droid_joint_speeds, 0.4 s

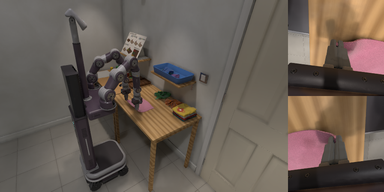R joints -11 39 8 126 19 6 -99, 365 -125 57, 0 4 -100, -100 -1 0, 4. L joints -17 30 25 115 11 10 -83, 359 89 58, -1 -3 -100, 100 1 -1, 3. Torso joints 679. Base. Camera -288 -1237 951, 48 72 -50, 84 -54 2

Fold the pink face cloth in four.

[0.07, 0.02, -0.27, -0.27, -0.42, 0.51, 0.36, 0.98, 0.10, 0.05, -0.26, -0.28, -0.21, 0.49, 0.12, 1.00, 0.000, 0.000, 0.000, 0.000]
